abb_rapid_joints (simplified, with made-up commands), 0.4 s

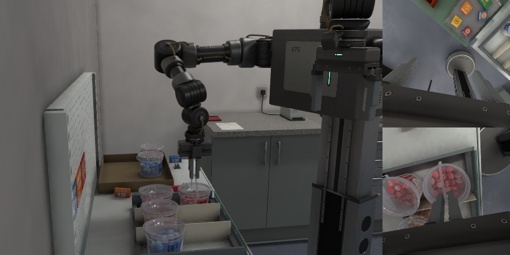R joints 90 30 -120 116 -63 -12 107, 431 -221 139, 0 0 -100, -90 43 0, 9. L joints -39 140 45 100 -76 35 139, 505 382 471, 0 0 -100, 0 -100 0, 110. Torso joints 923. Base. Camera 1192 850 610, -56 -80 -22, -82 57 1
T_ROB_R: MoveAbsJ [90.1,30.3,-119.6,115.6,-62.7,-12.4,107.4], v10, fine, tool0;
T_ROB_R: g_MoveTo 9.4;
T_ROB_L: MoveAbsJ [-39.2,140.3,44.8,99.6,-76.1,34.9,138.9], v10, fine, tool0;
T_ROB_L: g_MoveTo 110.0;
Set_torso [923.0];
Set_base [0.0,0.0,0.0];

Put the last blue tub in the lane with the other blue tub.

T_ROB_R: MoveAbsJ [90.4,30.6,-119.4,113.7,-62.6,-11.2,105.5], v30, fine, tool0;
T_ROB_R: g_MoveTo 13.7;
T_ROB_L: MoveAbsJ [-39.2,140.4,44.8,99.5,-76.0,34.9,138.9], v10, fine, tool0;
Set_base [-0.1,0.0,0.0];
